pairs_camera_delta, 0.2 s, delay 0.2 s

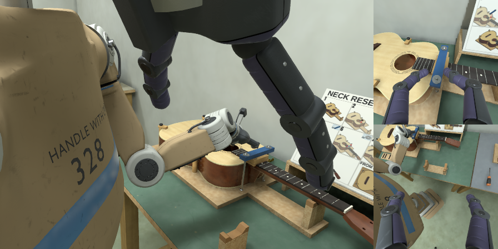R 30 2 218, 24 62 75, 74 38 -55, 126, tips 0 -74 146, 0 74 147. L 211 68 985, 50 32 81, 77 25 -58, 30, tips 0 24 146, 0 -23 147. Base. Camera 612, 4 -94 -35

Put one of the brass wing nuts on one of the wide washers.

R: position x=-1 y=+0 z=+0 rotation rx=+0.1 ry=+0.0 rz=+0.0 | L: position x=+0 y=+0 z=+0 thumb thumb_x=+0 thumb_y=+0 thumb_z=+0 index index_x=+0 index_y=+0 index_z=+0 | base forward=-11 left=+30 turn_left=-2.2
